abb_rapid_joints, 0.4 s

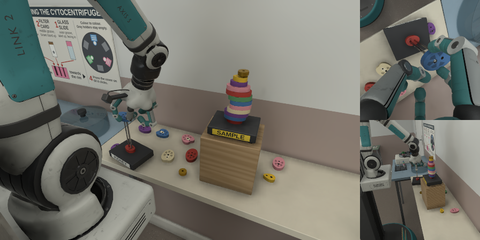R joints -3 -5 141 35 46 -35, 388 122 167, 4 42 -91, 97 19 13, 39, tips 0 15 127, 34 -14 146, 22 33 147, -16 22 108, -26 -9 109. Torso joints 637. Camera -78 -296 523, 76 40 -51, 45 -89 -3
MoveAbsJ [-2.9,-5.0,141.0,35.4,45.8,-35.0], vmax, fine, tool0;
g_MoveTo 38.6;
Set_thumb [0.0,15.3,126.7];
Set_index [34.4,-13.8,146.4];
Set_middle [21.6,33.3,146.7];
Set_ring [-15.7,21.8,108.0];
Set_little [-26.0,-8.7,108.8];
Set_torso [637.2];

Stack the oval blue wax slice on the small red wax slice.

MoveAbsJ [-3.0,-4.0,141.6,36.2,43.9,-36.3], vmax, fine, tool0;
g_MoveTo 23.6;
Set_index [31.1,-6.6,144.9];
Set_middle [21.9,25.8,145.3];
Set_ring [-15.7,21.9,107.9];
Set_little [-26.1,-8.7,108.7];
